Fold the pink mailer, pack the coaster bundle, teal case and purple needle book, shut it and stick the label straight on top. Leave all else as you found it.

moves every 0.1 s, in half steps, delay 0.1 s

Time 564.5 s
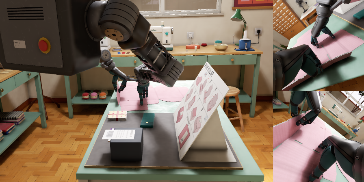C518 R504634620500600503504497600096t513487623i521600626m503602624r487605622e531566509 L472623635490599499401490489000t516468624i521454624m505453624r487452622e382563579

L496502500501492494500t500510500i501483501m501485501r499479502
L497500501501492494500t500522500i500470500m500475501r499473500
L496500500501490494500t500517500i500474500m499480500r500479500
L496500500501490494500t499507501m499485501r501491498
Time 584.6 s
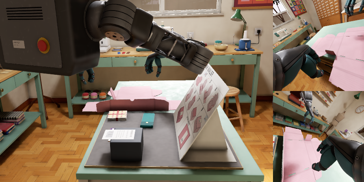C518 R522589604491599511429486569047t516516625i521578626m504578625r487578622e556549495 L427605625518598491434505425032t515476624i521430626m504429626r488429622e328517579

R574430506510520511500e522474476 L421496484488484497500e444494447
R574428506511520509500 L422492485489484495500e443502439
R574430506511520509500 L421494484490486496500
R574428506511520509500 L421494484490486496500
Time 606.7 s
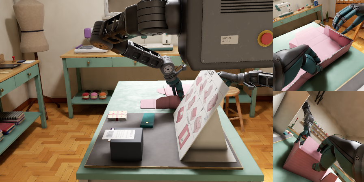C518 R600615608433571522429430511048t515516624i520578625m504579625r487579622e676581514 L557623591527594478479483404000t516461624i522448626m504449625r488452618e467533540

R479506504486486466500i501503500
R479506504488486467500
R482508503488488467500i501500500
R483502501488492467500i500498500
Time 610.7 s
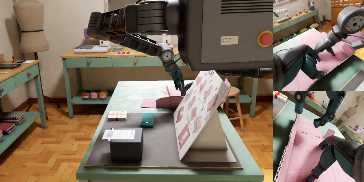C518 R573634611498600503418496557096t516485622i521605624m505598624r487605622e662572538 L556608595523595478470486406036t515479624i521428625m504427625r488428621e464523540

Rt498513504m496518501 L484498549512536507500
Rm496518500 L481498550512538507500
Rt498513503m496519499 L481498550512538507500
Rt499513503i501500500m496519499 L480498548512538507500
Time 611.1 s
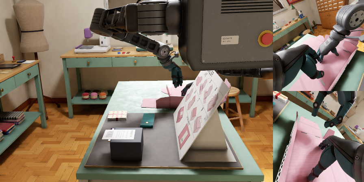C518 R574633611497600503418496557096t515487623i520604625m504602626r487605622e662572538 L553607605513597481446491416036t515478624i521428625m504427625r488427621e467520543

Rt498512503m497512499 L482498548513538506500
Rt499510503i500498501m500496501 L484500544513538506500
Rt499513504i500495502m502488502 L483500546512538507500
Rt499515504i500494502m502486502 L483500546512538507500
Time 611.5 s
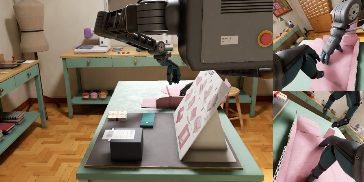C518 R573634612499600502418498557096t516484622i521604625m502615623r487605622e661572539 L549606616504599488426495432036t515478624i521428625m504427625r488427621e471523545

Rt499517505i500494502m502486503 L484500544512538507500
L484500542513538506500
Rt499519505 L483500543513538506500
Rt499518505 L483502546512538507500
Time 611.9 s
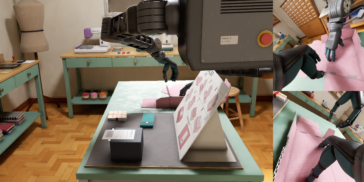C518 R573634612498600502418497557096t516484621i521602626m503613623r487605622e661572539 L545606627498600496411496454036t515478624i521428625m504427625r488427621e476528548

Rt499517504 L485502547512538507500
Rt499518505 L484504544512536507500
Ri499494502 L484514537510532506500
L489530526509524505500
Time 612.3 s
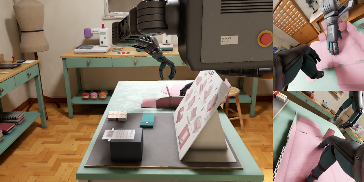C518 R573634612498600502418497557096t516483622i521602626m503611624r487605622e661572539 L541606638493600506403494478036t515478624i521428625m504427625r488427621e487533552

L494556513505514503500
Rm501490502 L497574501t500496500i500505500m500505500r500504500
L500570496
L500552496t500496500i500505500m500505500r500504500
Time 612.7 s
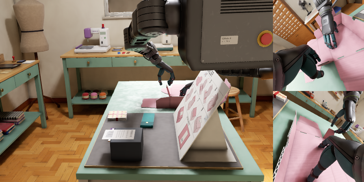C518 R573634612498600502418497557096t516483621i521601626m503611624r487605622e661572539 L540617641492599509401493487032t515477624i521430626m504430626r488429621e500539554

L503530495t500496500i500506500m500506500r500504500
Li500505500m500506500r500504500
L501506494t500497500i500506500m500506500r500504500
L501506494t500497500i500506500m500506500r500504500
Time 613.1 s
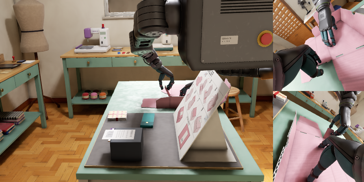C518 R573634612498600502418497557096t516483621i521601626m503610623r487605622e661572539 L540622641492599509401493487021t515473624i521436626m504437626r488434621e506542554

L503506495t500496500i500506500m500506500r500504500
L503506495t500496500i500506500m500506500r500504500
L503506495t500496500i500506499m500506499r500504500
L503508495t500501500i500506499m500501499r500504500
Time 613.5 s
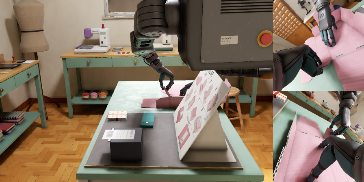C518 R573634612498600502418497557096t516483621i521601626m503610623r487605622e661572539 L541623641492599510401493487012t515470624i522443626m504443626r488439621e507543554

L504508493t500497499i499501499m500502499r500509500
L504508493t501490498i499503499m500503499r500509500
L501508494t501484495i499505497m501505498
L501508494t502481494i500507497m501506498r500504499
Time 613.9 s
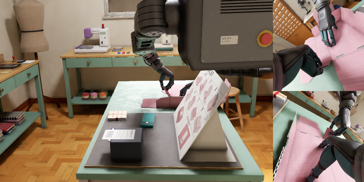C518 R573634612498600502418497557096t516483621i521601626m503610623r487605622e661572539 L541623641492599510401493487009t515470624i521448624m504444625r487447622e508543554

hold
L500510493t501486496
L497512493499500502500i499505498
Lm500506498
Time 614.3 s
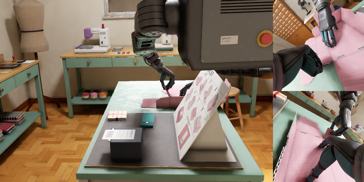C518 R573634612498600502418497557096t516483621i521601626m503610623r487605622e661572539 L542623641493599510401494487004t516466623i521450623m505444625r487450621e508543554

hold
hold
L497498482503508502500e450492497
L497486470510516504500
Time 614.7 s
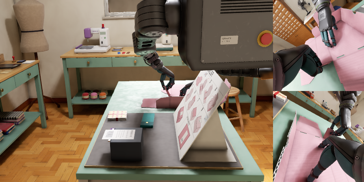C518 R573634612498600502418497557096t516483621i521601626m503611623r487605622e661572539 L542623641493599511401494488004t516466623i520450623m505444625r487450621e509543554

L492484460511514505500
L492486455511508502500t501490497i500508497m500507497
L492492448509502501500
L490500444509500501500t501490496i499511496m500509496r501501500
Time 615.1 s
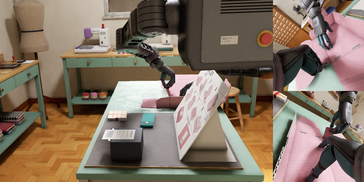C518 R573634612498600502418497557096t517483621i521601626m504610623r487605622e661572539 L542619636493598521400494496002t516463623i521448624m504444625r487450620e491540551

L492510441508500502500
L491520438508502502500t501488496i499509497r501500501
L489528437511502502500e448494473
L489536437512502503500t500486495i500506497m501508497r500495503e455494474
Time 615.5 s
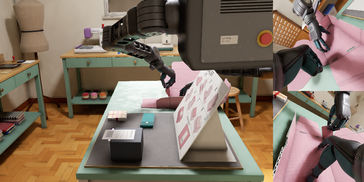C518 R573634612498600502418497557096t517483621i522600626m504610623r487605622e661572539 L542617629493595531400494496002t516465624i520451624m504445625r488454618e477537546

L490544440517502503500t501484495i500505498m501506498r500496503e461496476
Rt498517505i499497501 L490548444520502503500
L492548453510500504500
hold
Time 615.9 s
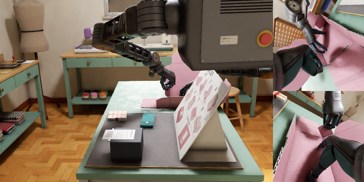C518 R573634612498600502418497557096t517483621i522600626m504610623r487605622e661572539 L541618623494587549400495497003t516466624i521452624m505445625r489458616e468535540

hold
hold
L494540471495496504500
L498542466501494503500
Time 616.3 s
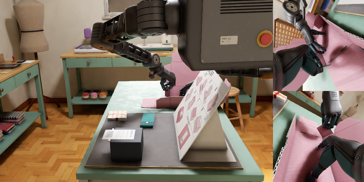C518 R573634612498600502418497557096t517483621i522600626m504610623r487605622e661572539 L541618622493586550400494496003t516467624i521453624m505446625r489458616e467534539

L495548462502496504500
L495552462502498504500
L494554468r499491506
L495556474
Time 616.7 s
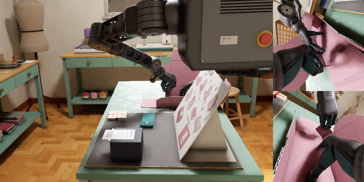C518 R573634612498600502418497557096t517483621i522600626m504610623r487605622e661572539 L541620619492582557400494495002t516468625i521454623m505447625r489460614e465534538

L494552480490496501500r498489507
Lr498487509
hold
Lt502482494
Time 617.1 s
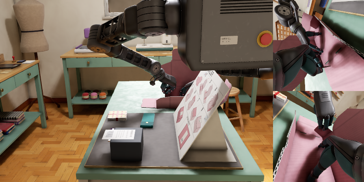C518 R573634612498600502418497557096t516483621i521601626m504610623r487605622e661572539 L541622618492582557400495495002t515467624i521455623m505446625r490464610e464536537

L497538489
L505540484
L511542479
L511546479
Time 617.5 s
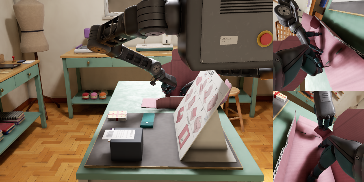C518 R573634612498600502418497557096t516483621i521601626m504610623r487605622e661572539 L542622618492581557400494495001t515467624i521455623m505448625r490464610e464536537

L506548483
hold
L499544490490500501500r497482513
hold
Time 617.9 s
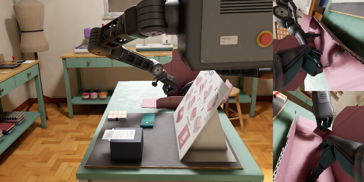C518 R573634612498600502418497557096t516483621i521601626m503610623r487605622e661572539 L543623616492581558400494494000t514468624i521455623m505450624r491466608e465539536

Lr497481514
L499542490490498501500
hold
L499542486
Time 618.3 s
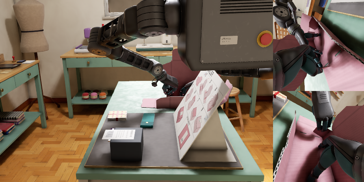C518 R573634612498600502418497557096t516483621i521601626m503610623r487605622e661572539 L543623616492581558400494494000t514468624i521455622m505450623r491467607e465539536

L498542485
L497542482
L497540482
L497538482
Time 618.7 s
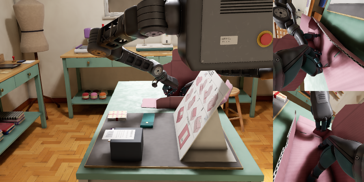C518 R573634612498600502418497557096t516483621i521601626m503610623r488605622e661572539 L543624615492581558400494495000t514468624i521455623m505450623r491467607e464539535

L495538481
hold
L497534486
hold
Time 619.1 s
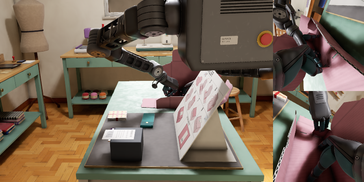C518 R573634612498600502418497557096t515483621i521601626m503610623r489604622e661572539 L543624614492581558400494495000t513467624i521455623m505450623r491466607e464540534

hold
R516502482
R518456478
R516416477t500513503
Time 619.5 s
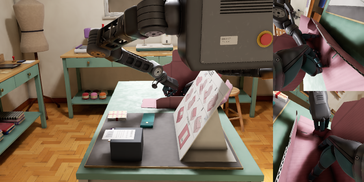C518 R575633610500600501418500557093t514493625i521599626m504604625r488605622e662572539 L543625613492581558400493495000t513467624i521455623m505450623r491466608e464540534

R512390484t500493498i500506498m500502500
R509392482
R502414485500502500500
R500456493
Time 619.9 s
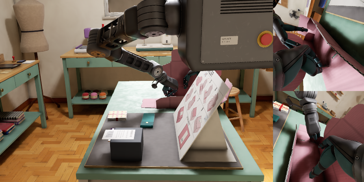C518 R576611606500600500418499557095t515492624i521600626m504604625r487605622e669568540 L543624614492582557400494494000t513467624i521454623m505450624r491466608e464540534

hold
hold
R501500498 L503500499500500500500
hold
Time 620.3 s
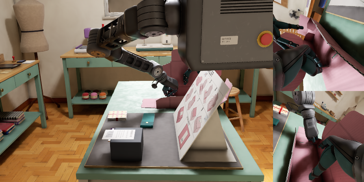C518 R576608606500600501418499558096t515490624i521601626m504604625r487605622e670566541 L543624613492581557400494494000t513466624i521454623m505450624r490466608e464540534

L503506499t503484495i499507497m500506498r498486510
Lt502487496i499510496m500508497r498489507
hold
R501502498 Lm500508496r498490507
